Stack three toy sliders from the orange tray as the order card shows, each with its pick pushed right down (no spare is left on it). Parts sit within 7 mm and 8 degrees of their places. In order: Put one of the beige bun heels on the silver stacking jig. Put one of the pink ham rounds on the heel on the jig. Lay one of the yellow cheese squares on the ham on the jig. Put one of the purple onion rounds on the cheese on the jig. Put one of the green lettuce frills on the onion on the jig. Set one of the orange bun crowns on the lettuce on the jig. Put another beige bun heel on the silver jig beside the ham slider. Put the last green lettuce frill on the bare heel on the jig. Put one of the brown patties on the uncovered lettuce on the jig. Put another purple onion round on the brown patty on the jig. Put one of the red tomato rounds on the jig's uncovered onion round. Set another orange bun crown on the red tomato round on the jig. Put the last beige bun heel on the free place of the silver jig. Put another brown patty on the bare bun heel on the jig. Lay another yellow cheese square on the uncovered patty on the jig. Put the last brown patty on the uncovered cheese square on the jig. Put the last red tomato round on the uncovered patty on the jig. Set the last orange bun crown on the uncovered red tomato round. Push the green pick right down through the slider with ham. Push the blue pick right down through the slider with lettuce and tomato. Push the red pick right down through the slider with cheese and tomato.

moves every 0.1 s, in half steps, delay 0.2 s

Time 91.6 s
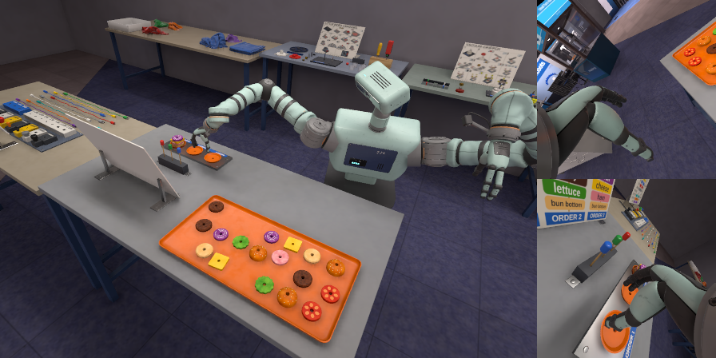C538 R433671522498600501414498551060t513503605i518575605m503576605e500621571 L641614400500600500528500596081t513510603i518411604m503410605e708611438

R553502401499492497500t500499500i500502500m500502500e460498446
R551502402498486499500e462502442
R550502404500480500500t500499500e464506441
R550502404500478500500e464510437
R549500401498476499500
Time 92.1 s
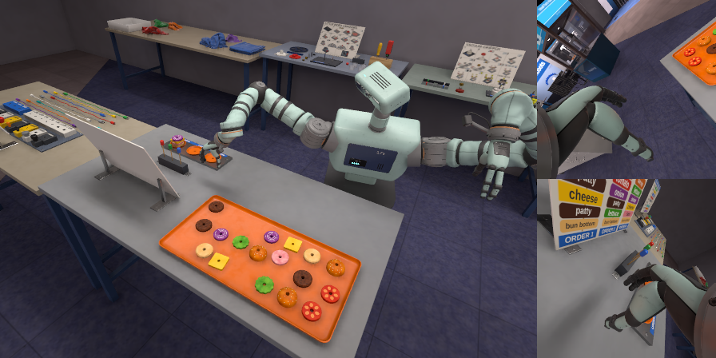C538 R447673495499600501410498544062t513502605i518577605m503577605e491619558 L641614400500600500528500596081t513510603i518411604m503410605e708611438

R548500403498476499500
R548500403498476499500
R548500403498476499500
R548500403500476500500
R548502403500476500500
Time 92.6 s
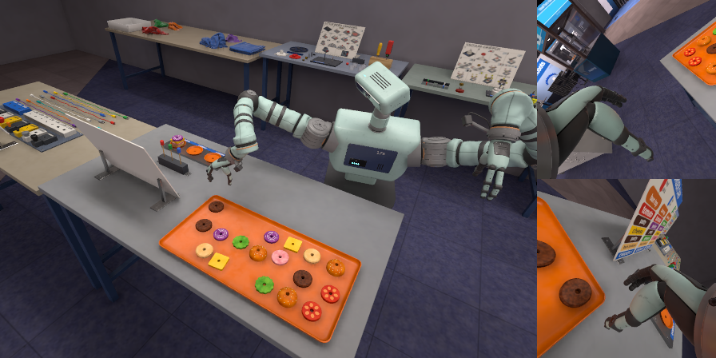C538 R460674467499600500403499523063t513502605i518577605m503577605e482622539 L641614400500600500528500596081t513510603i518411604m503410605e708611438

R547502405498476499500
R549500406498476499500
R550498404498476499500
R548500403498476499500e513512408
R548500403497476501500e519506410
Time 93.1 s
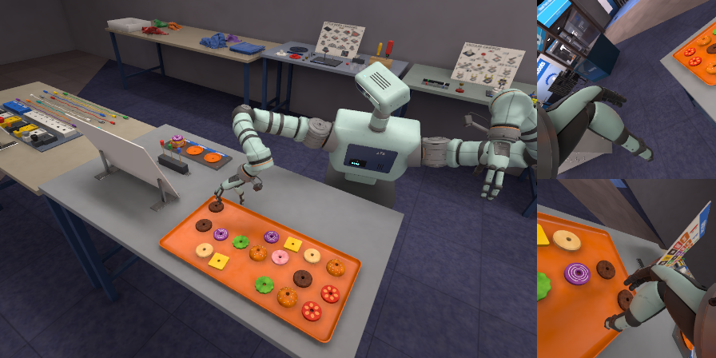C538 R474675440499600501400499500063t513502605i518577605m503577605e479628515 L641614400500600500528500596081t513510603i518411604m503410605e708611438

R547500405497476501500e526500413
R547502405497476501500e533494418
R547500405497476501500e541492415
R547500405498476499500e545496419
R547500405498476499500e547512420
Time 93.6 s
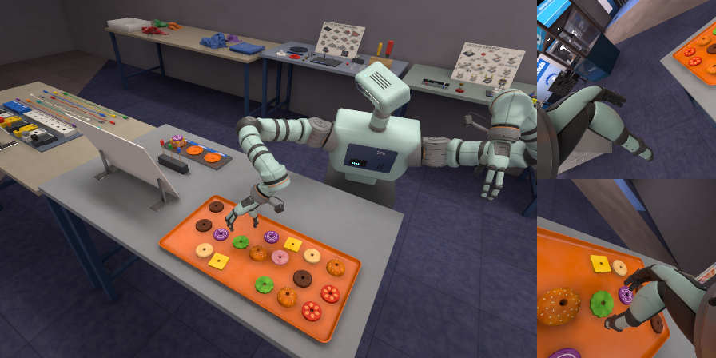C538 R487676412499600501402499478063t513502605i518577605m503577605e485628491 L641614400500600500528500596081t513510603i518411604m503410605e708611438

R545498404497476501500e553518422
R545506404497478501500
R545508406496480500500
R536516426497486501500e563520440
R525520447497494501500e554516456
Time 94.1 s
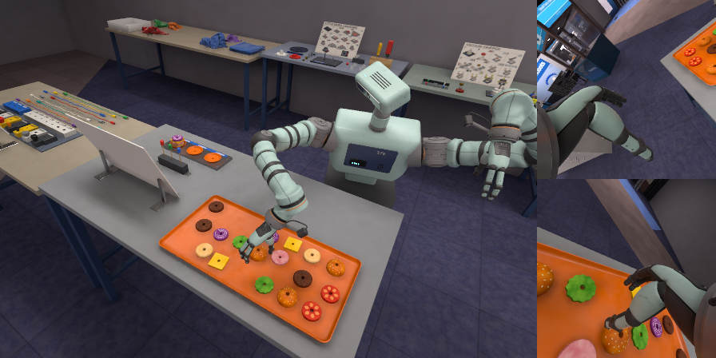C538 R500678385500600501409500458063t513502605i518577605m503577605e499630470 L641614400500600500528500596081t513510603i518411604m503410605e708610438

R512516472
R501510494
hold
hold
hold
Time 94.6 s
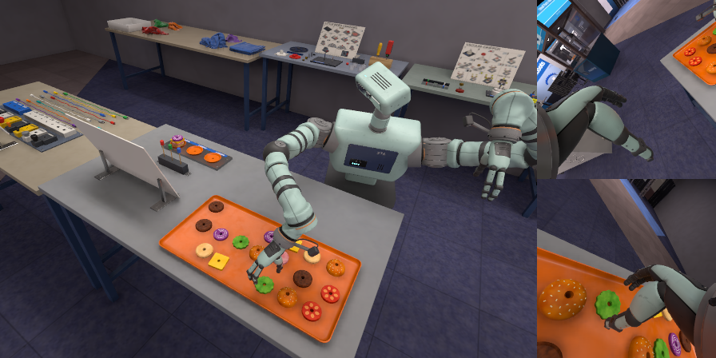C538 R505682375499600501411500453063t513502605i518577605m503577605e510634460 L641614400500600500528500596081t513510603i518411604m503410605e708611438

R499498502
hold
R497510501
R495526502
R497536503
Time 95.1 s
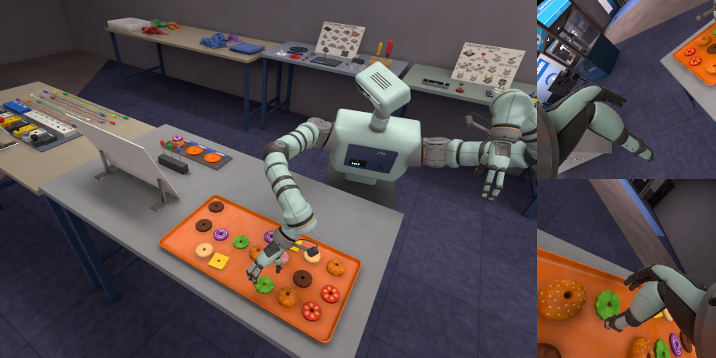C538 R504683374499600500411499454063t513502605i518577605m503577605e510634460 L641614400500600500528500596081t513510603i518411604m503410605e708611438

R499536502t500501500i500497500m500498500
R499528502t500505500i500494500m500495500
R498518504
R500508504t500504500i500494500m500495500
Rt500504500m500495500
